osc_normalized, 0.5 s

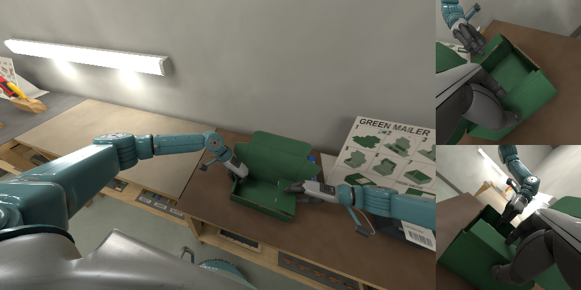R 429 -155 72, 5 46 -89, 11 88 46, 26, tips 15 18 124, 15 75 125, 6 44 74. L 442 46 38, 1 -7 -100, 6 100 -7, 1, tips 15 -33 125, 17 -52 123, 7 -46 59. Base. Head 19 47. Camera 127 26 587, 65 22 -73, 32 -95 0

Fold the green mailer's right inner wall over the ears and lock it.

[0.007, 0.015, -0.066, -0.261, 0.020, 0.011, 0.46, 0.000, 0.000, 0.000, 0.000, 0.000, 0.000, 0.000, 0.000, 0.000, 0.000, 0.000, 0.000, 0.000, 0.000, 0.000, 1.00, 0.000, 0.000, 0.000, 0.000, 0.000, 0.000, 0.000, 0.000, 0.000, 0.000, 0.000, 0.000, 0.000, 0.000]
